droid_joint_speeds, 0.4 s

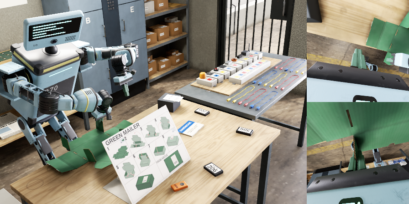R joints 112 9 -101 85 -71 82 79, 410 16 46, -39 3 -92, -10 -99 1, 2. L joints 114 53 -81 122 -98 92 65, 467 219 172, 21 -2 -98, -7 -100 1, 0. Torso joints 408. Base. Camera 1739 -1176 1021, -55 71 -44, 81 59 -5

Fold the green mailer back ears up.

[0.00, -0.01, 0.00, -0.06, 0.00, 0.02, -0.05, 1.00, 0.00, 0.00, 0.00, 0.00, 0.00, 0.00, 0.00, 1.00, 0.000, 0.000, 0.000, 0.000]
